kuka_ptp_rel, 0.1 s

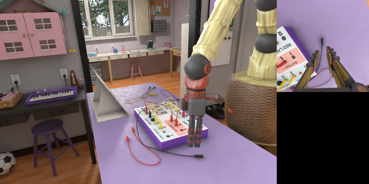R joints -31 27 33 80 0 38 43, 562 316 87, 1 0 -100, 20 98 0, 26. Torso joints 262. Base. Camera 799 846 490, -8 -94 -34, -99 10 -6

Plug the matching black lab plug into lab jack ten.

PTP_REL {A1 -0.16, A2 0.95, A3 0.64, A4 -0.14, A5 -0.01, A6 -1.44, A7 0.17}
